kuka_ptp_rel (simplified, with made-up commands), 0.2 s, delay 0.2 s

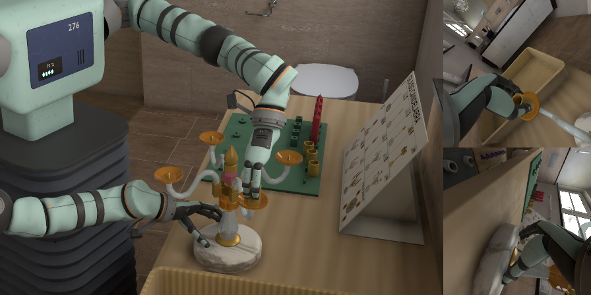R joints 39 29 -68 94 3 -26 -4, 468 34 36, 80 14 -59, -12 99 8, 79, tips 2 -6 103, 13 88 104, 3 85 105. L joints 83 17 -51 47 106 -78 -7, 605 -44 246, -2 1 -100, -37 93 2, 20, tips 19 -24 104, 19 -57 105, 4 -56 105. Torso joints 291. Base. Camera 1036 -834 818, -47 74 -48, 84 55 2

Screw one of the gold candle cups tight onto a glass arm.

R: GRIP(78.4)
L: GRIP(5.1)
L: SET_thumb({thumb_x 4.2, thumb_y 6.1, thumb_z 3.0})
L: SET_index({index_x 0.8, index_y -3.0, index_z 1.0})
L: SET_middle({middle_x 0.1, middle_y -2.4, middle_z 1.2})
